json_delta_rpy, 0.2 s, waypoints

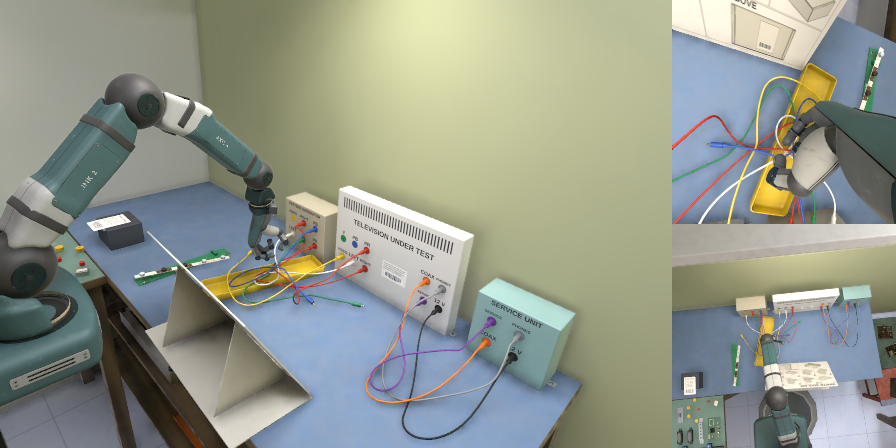R 630 52 126, 59 -32 -75, -60 44 -66, 8, tips 18 30 106, 18 63 108, 7 43 75. Base. Camera 16 -795 720, 63 65 -43, 73 -68 5

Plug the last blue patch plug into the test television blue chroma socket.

{"arm": {"position": {"x": 6.0, "y": -9.7, "z": -7.3}, "rotation": {"roll": 3.8, "pitch": -4.9, "yaw": -16.0}, "grip": 0.09, "thumb": {"thumb_x": -0.3, "thumb_y": -0.5, "thumb_z": 0.4}, "index": {"index_x": 0.0, "index_y": -0.2, "index_z": 0.0}, "middle": {"middle_x": 0.0, "middle_y": 1.0, "middle_z": 0.1}}, "base": {"forward": -0.1, "left": 0.0, "turn_left": 0.0}}
